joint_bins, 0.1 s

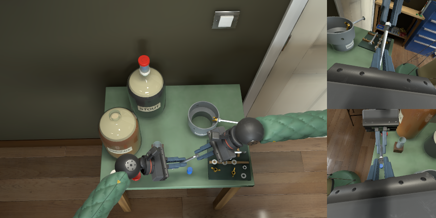R joints 87 28 -86 116 -89 49 164, 635 178 197, 0 70 -71, 98 14 15, 13. L joints 63 73 -73 118 -35 47 -77, 635 238 141, 0 -94 -34, -100 0 0, 8. Torso joints 550. Base. Camera 299 372 1297, 44 -8 -90, -19 -98 0

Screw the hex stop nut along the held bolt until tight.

128 128 128 128 128 129 109 66 128 128 128 128 128 128 128 0 128 128 128 128
